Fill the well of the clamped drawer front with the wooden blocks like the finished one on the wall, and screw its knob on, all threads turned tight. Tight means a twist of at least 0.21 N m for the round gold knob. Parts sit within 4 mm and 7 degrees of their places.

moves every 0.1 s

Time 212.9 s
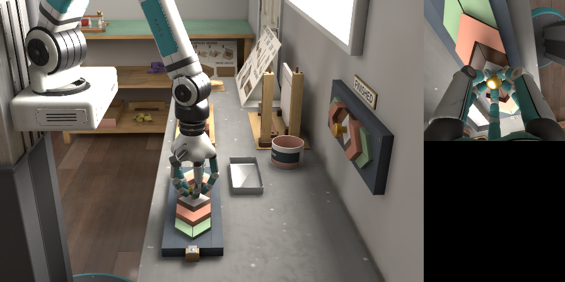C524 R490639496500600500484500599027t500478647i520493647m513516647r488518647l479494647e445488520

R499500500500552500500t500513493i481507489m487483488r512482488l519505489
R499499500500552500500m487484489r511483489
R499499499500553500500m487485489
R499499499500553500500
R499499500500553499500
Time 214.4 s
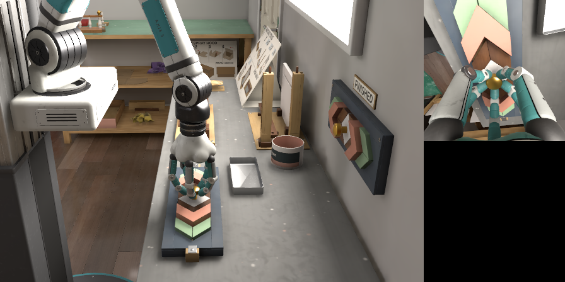C524 R490639496500600500535500406025t500479646i519493646m512516647r488517647l480494646e446488519

R499499500500552499500
R499499500501553500500
R499499500501553500500
R499499500500553500500
R499499500500552500500i483508490m487485489l518504491
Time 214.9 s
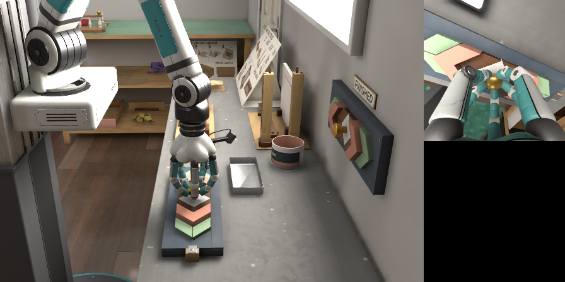C524 R490639496500600500442500419025t500479646i519493646m512516647r488517647l480494646e445488519

R499499500500552500500
R499499500500553500500
R499499501500553500500
R499499500500552500500
R499499500500552500500
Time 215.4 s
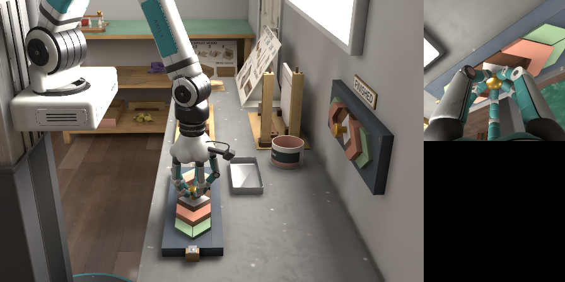C524 R490640496500600500400500503025t500479646i519494646m512516647r488517647l480494647e445488519

R499499500500543500500
R500499500500522500500
R500499500500506500500
hold
hold
R499499500500499500500t500507497i490504495m493491495r507491495l510502495
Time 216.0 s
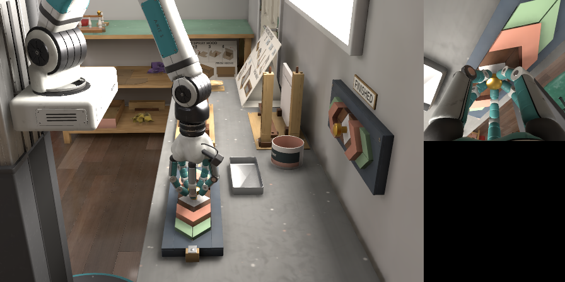C524 R490640496500600500405500532025t500479646i519494646m512516647r488517647l480494647e446488519

R499499500500497500500t500501500i499500500m499499500r501499500l501500500
R499499500500495499500t500499500i501500500m500501500r500501500l499500500
R499500500500491499500
R499500500500480500500t500499499i500500499m500500499r500500499l499500499
R499500500499468500500i501499499m501500499r500501499
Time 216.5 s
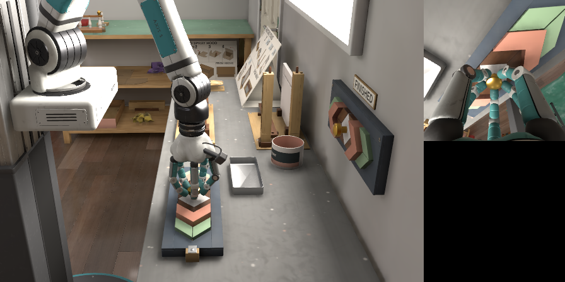C524 R490639496500600500401500515029t500477646i521494647m513518647r487518647l478493647e445488519

R499500500500458500500t500496500i504498500m503503500r498504500l496499500
R499499500500452500500t500494500i506497500m505506499r496506499l495498500
R499499500500449500500t500496500i504498500m503504500r497504500l496499500
R499499500500448500500i502499500
R499499500500448500500
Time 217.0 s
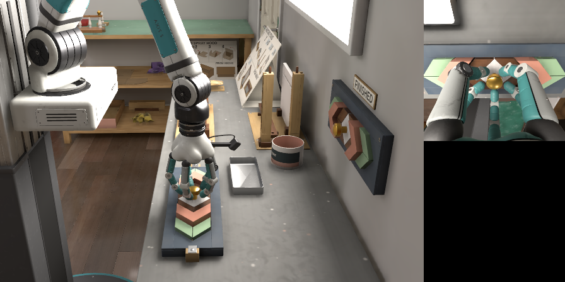C524 R490640496500600500419500441040t500472646i526491646m516522646r484523646l474491647e445488519

R499499500500448500500
R499499500500448500500
R500500500500448500500
R500500500500448500500
R499499500500449500500
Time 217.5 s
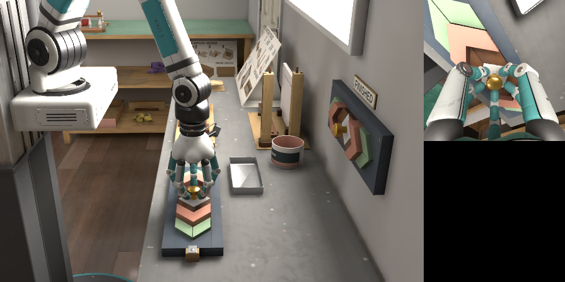C524 R490640496500600500513500401041t500472646i526491646m517523647r484523647l473492647e446488519

R499499500500449500500
R499499499500448500500
R499499499500448500500
R499499500500448500500
R499500500500448500500
